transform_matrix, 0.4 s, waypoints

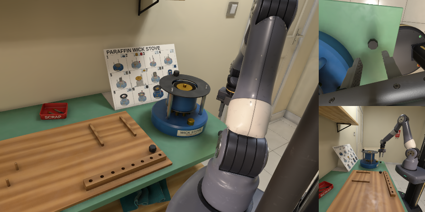R 239 -361 109, 0 0 -100, -100 -9 0, 40. Base. Camera -44 524 650, 51 -69 -51, -77 -64 10
matrix: 0.085 -0.996 0.004 0.239 -0.996 -0.085 0.001 -0.361 0.000 -0.005 -1.000 0.109; gripper: 0.040
base: 0.000 0.000 0.000

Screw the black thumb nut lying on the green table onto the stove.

matrix: 0.122 -0.993 0.003 0.237 -0.993 -0.122 -0.003 -0.362 0.003 -0.002 -1.000 0.058
